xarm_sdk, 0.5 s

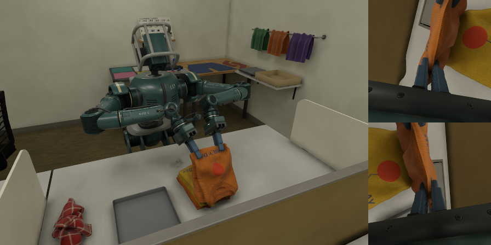R 565 -53 198, 71 18 -68, 69 1 73, 8. L 565 54 199, 71 -17 -68, -69 -1 -72, 7. Base. Camera 1157 -436 706, -78 43 -46, 48 88 0
right.set_servo_cartesian([564.6, -52.5, 198.5, 133.1, -6.5, 97.9])
right.set_gripper_position(60)
left.set_servo_cartesian([565.3, 53.8, 198.9, -133.4, -7.0, -96.7])
left.set_gripper_position(57)
base.move(0.0, 0.0, 0.0)

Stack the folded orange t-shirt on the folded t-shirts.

right.set_servo_cartesian([538.0, -52.7, 173.6, 128.6, -5.6, 98.4])
right.set_gripper_position(39)
left.set_servo_cartesian([538.2, 53.6, 174.6, -129.1, -6.6, -97.2])
left.set_gripper_position(34)
base.move(0.0, 0.2, 0.0)
